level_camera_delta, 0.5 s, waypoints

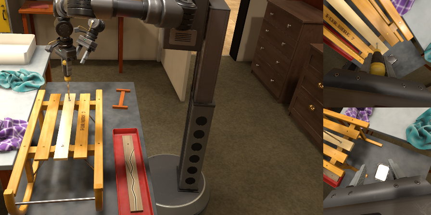R -383 717 1543, -40 82 -41, -72 0 70, 62. L -376 663 1290, 0 100 0, -68 0 74, 29. Base. Camera 1744, 5 54 84, 100 -8 0

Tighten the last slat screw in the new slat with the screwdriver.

R500500500 L499500500500365500471 B500500500
